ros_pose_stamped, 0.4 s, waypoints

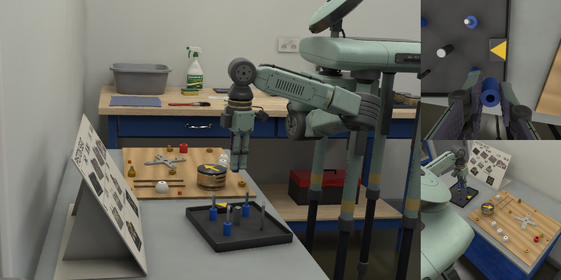R 550 341 1010, 0 -1 -100, 20 -98 1, 18. Base. Camera 874 1636 1415, -18 -95 -25, -98 18 5
pose: {position: {x: 0.5504, y: 0.3410, z: 1.0100}, orientation: {x: 0.995, y: 0.100, z: -0.001, w: 0.004}}
gripper: {position: 0.0179}
base: {forward: 0.0000, left: 0.0000, turn_left: 0.000}

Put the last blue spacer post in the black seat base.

pose: {position: {x: 0.5013, y: 0.4627, z: 1.0144}, orientation: {x: 0.995, y: 0.101, z: -0.002, w: 0.001}}
gripper: {position: 0.0088}
base: {forward: 0.0002, left: 0.0002, turn_left: 0.000}
